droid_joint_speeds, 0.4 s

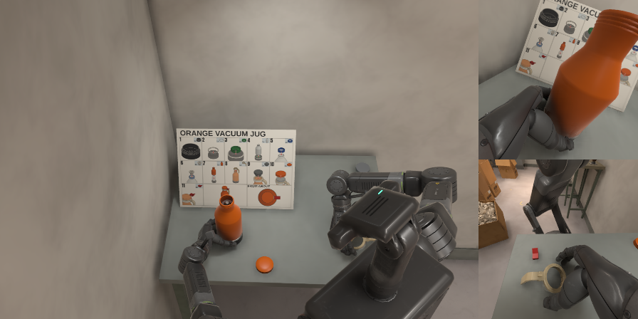R joints 36 61 -61 95 92 -92 -74, 251 -347 32, -35 -36 -86, -40 89 -21, 77, tips 15 1 125, 24 93 126, 6 92 125, -10 40 66, -21 39 60. L joints 42 8 -46 44 99 -37 -11, 569 -40 25, -20 -78 -59, -97 25 0, 85, tips 15 2 125, 24 -98 125, 5 -98 125, -10 -43 56, -22 -42 51. Torso joints 375. Base. Camera -180 473 1418, 53 -41 -74, -65 -76 -4

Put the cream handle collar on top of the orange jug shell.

[-0.01, 0.00, 0.00, -0.01, 0.00, 0.01, -0.01, 0.33, 0.000, 0.011, 0.000, 0.000, -0.012, 0.000, 0.000, -0.015, 0.000, 0.000, 0.000, 0.000, 0.000, 0.000, 0.000, 0.00, 0.00, 0.00, 0.00, 0.00, 0.00, 0.00, 0.28, 0.000, 0.000, 0.000, 0.000, 0.000, 0.000, 0.000, 0.000, 0.000, 0.000, 0.000, 0.000, 0.000, 0.000, 0.000, 0.000, 0.000, 0.000, 0.000]
